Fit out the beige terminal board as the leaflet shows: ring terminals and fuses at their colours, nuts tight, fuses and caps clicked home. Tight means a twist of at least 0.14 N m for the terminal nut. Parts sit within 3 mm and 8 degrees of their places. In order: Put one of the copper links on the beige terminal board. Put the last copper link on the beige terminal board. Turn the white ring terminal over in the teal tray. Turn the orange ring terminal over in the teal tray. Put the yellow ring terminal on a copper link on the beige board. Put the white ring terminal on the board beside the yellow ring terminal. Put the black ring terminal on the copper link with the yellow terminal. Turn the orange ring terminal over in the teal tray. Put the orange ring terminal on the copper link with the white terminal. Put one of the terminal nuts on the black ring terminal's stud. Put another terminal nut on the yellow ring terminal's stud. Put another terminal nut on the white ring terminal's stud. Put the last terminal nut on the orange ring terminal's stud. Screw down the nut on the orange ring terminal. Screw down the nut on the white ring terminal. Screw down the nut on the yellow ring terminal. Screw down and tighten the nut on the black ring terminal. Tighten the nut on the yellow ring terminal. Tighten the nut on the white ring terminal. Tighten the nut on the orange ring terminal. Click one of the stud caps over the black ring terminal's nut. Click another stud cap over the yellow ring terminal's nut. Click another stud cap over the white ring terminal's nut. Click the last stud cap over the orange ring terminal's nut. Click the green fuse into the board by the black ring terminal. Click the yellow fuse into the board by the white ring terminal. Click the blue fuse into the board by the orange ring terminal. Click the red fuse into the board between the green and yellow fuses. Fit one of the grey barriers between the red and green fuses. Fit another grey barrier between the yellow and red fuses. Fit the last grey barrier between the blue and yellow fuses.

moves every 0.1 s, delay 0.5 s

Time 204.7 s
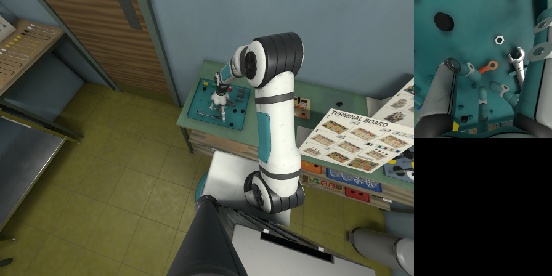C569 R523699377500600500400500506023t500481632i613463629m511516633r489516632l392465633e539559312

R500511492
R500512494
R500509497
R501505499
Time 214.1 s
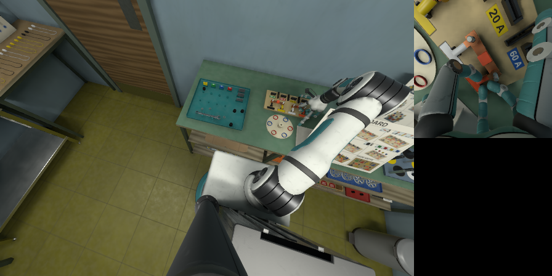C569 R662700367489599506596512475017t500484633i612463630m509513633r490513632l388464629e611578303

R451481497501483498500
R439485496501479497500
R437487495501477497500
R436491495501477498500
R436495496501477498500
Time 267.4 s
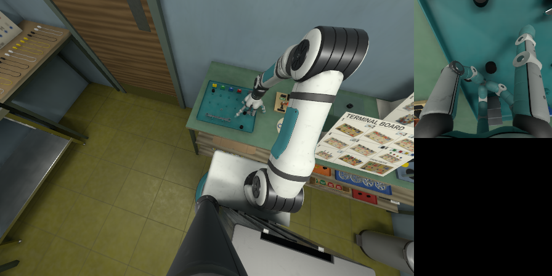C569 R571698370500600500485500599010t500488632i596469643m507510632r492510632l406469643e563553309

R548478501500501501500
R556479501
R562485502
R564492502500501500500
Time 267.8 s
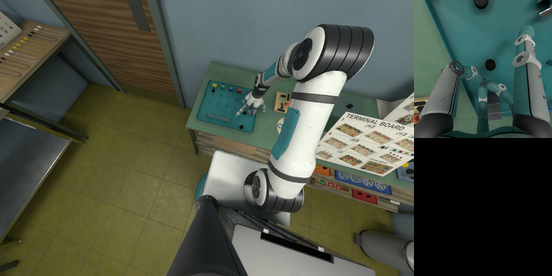C569 R571696370500600500485500599010t500488632i595469643m507510632r492510632l411471645e563553308

R565497502
R565499502
R565499502
R565499502500501500500
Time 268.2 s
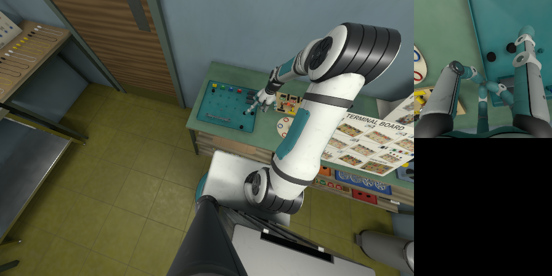C569 R590688371499600500485500599010t500488632i595469643m507510632r492510632l411471645e571550304

R565499502
R565500502
R563499502500501500500
R558501501
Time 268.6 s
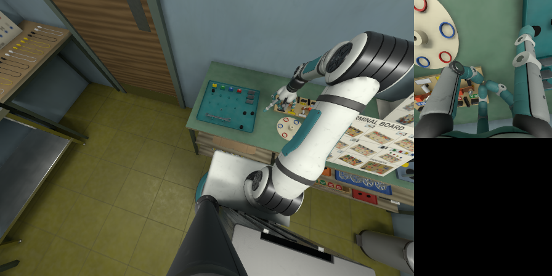C569 R617686372498600500486500599010t500488632i595469643m507510632r492510632l411471645e584555304

R540509501501501499500
R519516500
R505512500
hold
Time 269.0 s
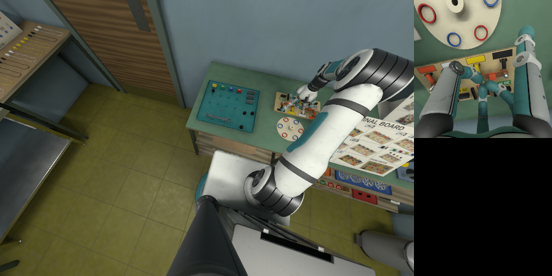C569 R645686373498600500487500599009t500488632i595469643m507510632r492510632l411471645e597566305

hold
hold
hold
hold
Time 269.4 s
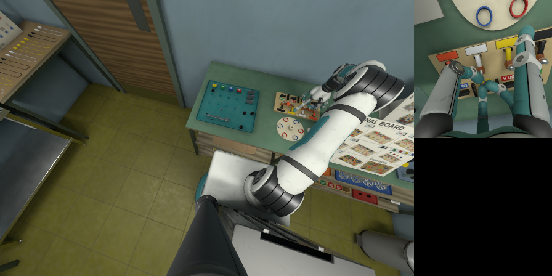C569 R663690374497600500488500599009t500488632i595469643m507510632r492510632l411471645e606577306

hold
R498499500
hold
hold
hold
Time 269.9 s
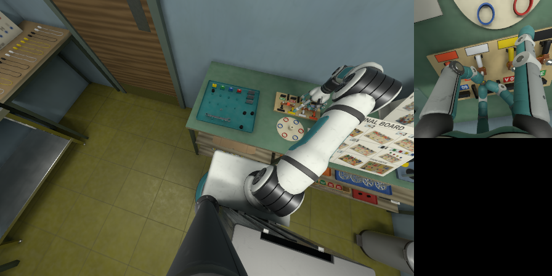C569 R663691374498600500488499599009t500488632i595469643m507510632r492510632l411471645e607578306

R501503499500500501500
R502506498
R502507498
R500505499
R499505499
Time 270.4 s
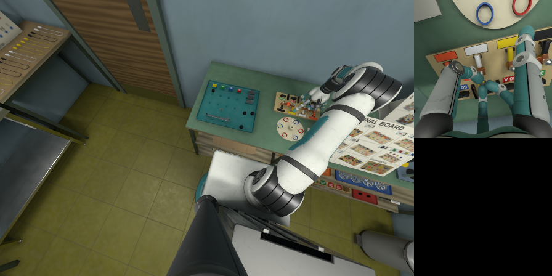C569 R663691374498600500488499599009t500488632i595469643m507510632r492510632l411471645e607578306

R499505499
R500506499
R500506499
Rm498496496r503498497
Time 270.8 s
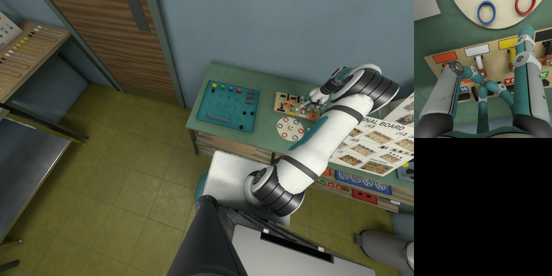C569 R664694374497600500488499599009t500488632i595469643m507510632r492510632l411471645e607580307

hold
R499499499
hold
Rt500503499i503499498m498497498r502498499
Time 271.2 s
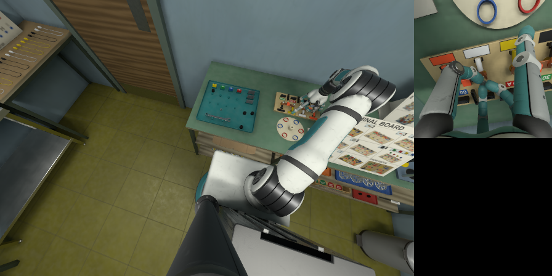C569 R664696374497600500488499599010t500488632i595469643m507510632r492510632l411471645e608581307

Rt500501500i501500499m499499500r501499500
Rt500499500i501500500m500501500r500501500
Rm501501500
Rt500498499i502499499r499501499
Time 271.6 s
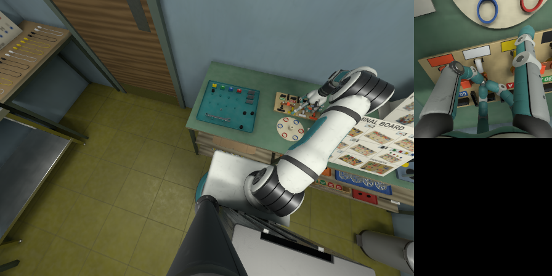C569 R664697374497600500488499599010t500488632i595469643m508510631r492511632l411471645e608582307

Rt500498500m501501500
Rt500496500i503499498m502503500r498502500l496499498
Rt500497501i507498495m502503501r498502501l487496493
Rt500497501i512496491l484495491
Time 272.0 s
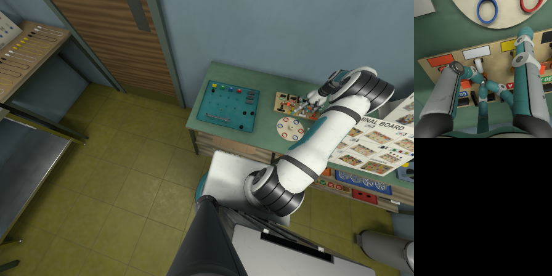C569 R664697374497600500488499599010t500488632i594470644m508510632r492511632l411471645e608582307

Ri510497492r499501501l487495492
Rl489496492
Ri510497491m500501500l492497493
hold
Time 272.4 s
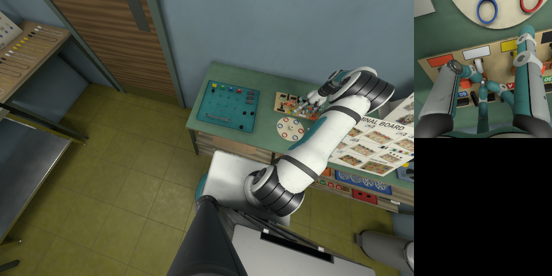C569 R663698374497600500488499599016t500484632i596469643m509512631r491513631l409471644e608582307

hold
R497488499500498500500l496499496
R490478499501495500500i507498494l497499498
R472478500501486500500
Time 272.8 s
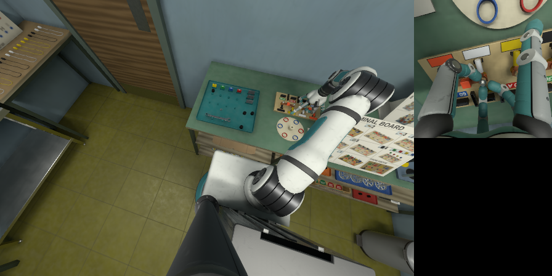C569 R663697374497600500488499599019t500482633i603467638m510514632r490514632l392465633e608582307

R453485500500476500500i504499496l498499497
R441489501500471500500i502499498l498499498
R438490500501470500500i502499498
R438492499501469500500
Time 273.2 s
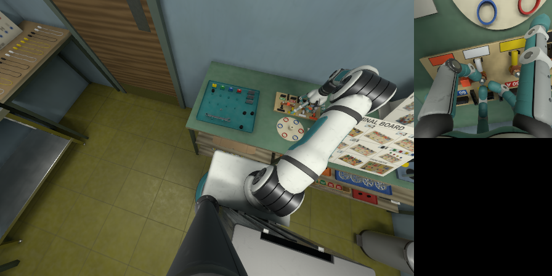C569 R663695373497600500486499599020t500482633i608465634m510514632r490514632l390464632e607581307

R438495499501469500500i501499499
R438498500500469500500
R438499500500469500500
R438499500501469500500
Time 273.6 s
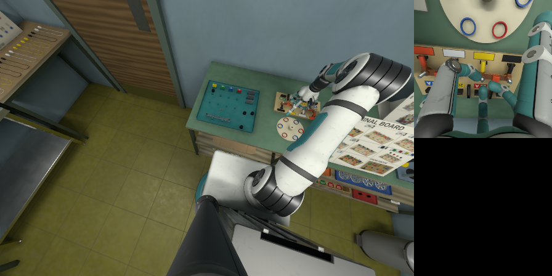C569 R642689374497600500453498588020t500482633i611464631m510515632r490514632l387463629e598568306

R438499500501469500500
R438499500500469500500
R438499500500469500500
R438499499500469500500
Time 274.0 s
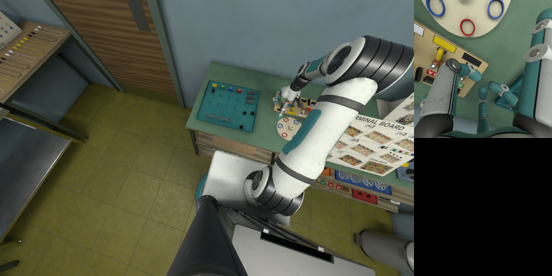C569 R616687374498600500418498557020t500482633i613463629m510515632r490514632l387463629e585557305

R439499499500469500500
R439499500501469500500
R439501500500469501500
R439503499500469501500
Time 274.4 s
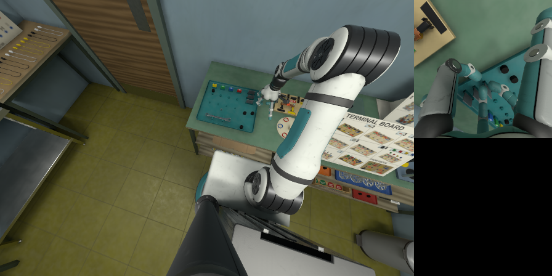C569 R589687375499600500401499514020t500482633i613463629m510515632r490514632l387463629e572552305

R439505499500469501500
R441507499500470500500
R445509500500472500500
R456507500500478501500
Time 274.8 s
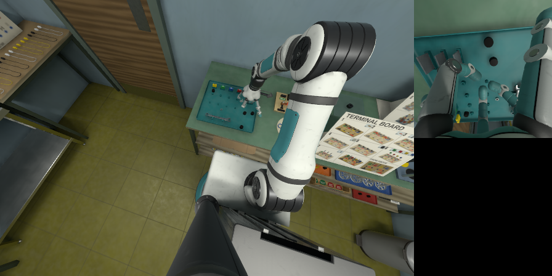C569 R562687375500600500406500467020t500482633i613463629m510515632r490514632l387463629e560550305

R470505499500484501500
R485502499501492501500
hold
hold
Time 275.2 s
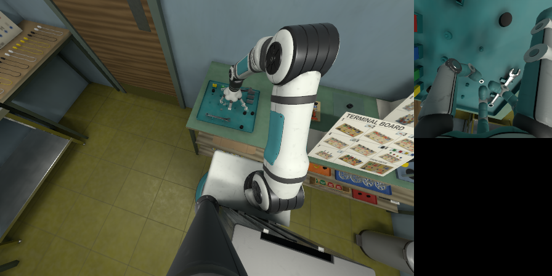C569 R533691376501600499434500425020t500482633i613463629m510515632r490514632l387463629e544553308

hold
R501499499500500500500
hold
R502504498
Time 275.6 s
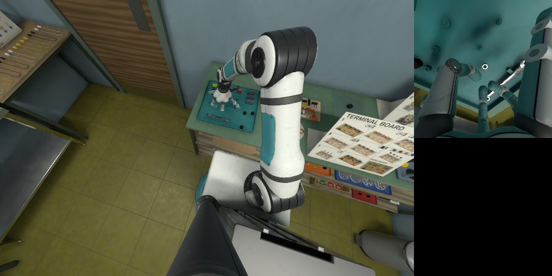C569 R525692376500600500446500416020t500482633i613463629m510515632r490514632l387463629e541554308

R504515497
R505523497
R504525497
R503521498
R502515498
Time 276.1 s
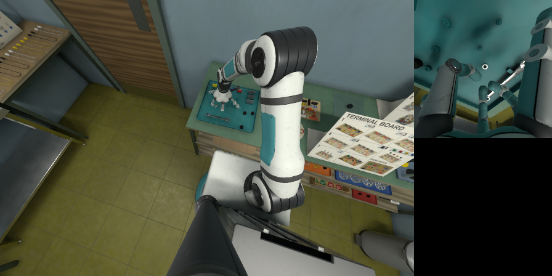C569 R525692376500600500446500416020t500482633i613463629m510515632r490514632l387463629e540554308

R501508499
hold
hold
Rt500501500m500499500r501499500
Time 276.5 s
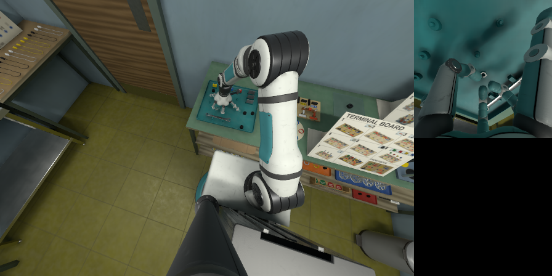C569 R526701375500600500446500416020t500482633i613463629m510515632r490514632l387463629e540559312

Rt500504500m498496500r503496500
hold
Rt500504501m497497501
Rt500504501m497497501r502497501
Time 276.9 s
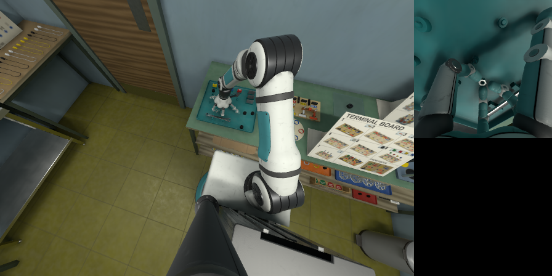C569 R527705375500600500446500416019t500482632i613463629m510514632r490514632l387463629e540561315

Rt500500499m499500500r500499500
Rt500502498i498501501m499498498r501498498l503501503
Rt500504496i495502505m498497496r503497496l506502505
Ri494502505l506502505
Ri494502505m497497497r503497497l506502505
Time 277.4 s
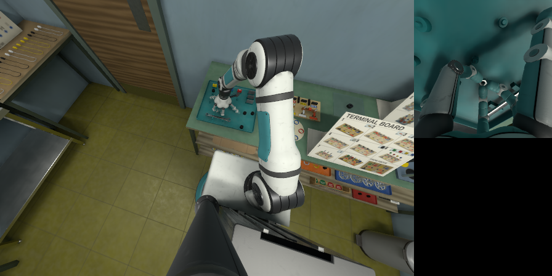C569 R527705375500600500446500416012t500486632i613463629m509511632r492511632l387463629e540561315

Ri492503506l506502505
Ri493503506r502497498
Rl506502505
R500500499
